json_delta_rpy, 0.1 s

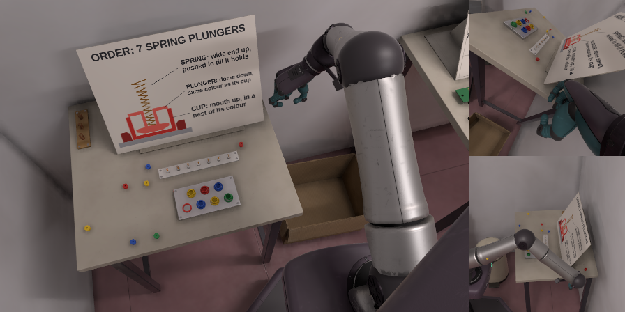R 600 78 29, -1 0 -100, -13 99 0, 18, tips 17 24 106, 17 69 108, 7 44 74, -10 40 66, -21 39 60. Base. Camera -7 271 898, 47 -3 -88, -10 -100 -2

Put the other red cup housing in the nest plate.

{"arm": {"position": {"x": 20.7, "y": 8.1, "z": -1.7}}}
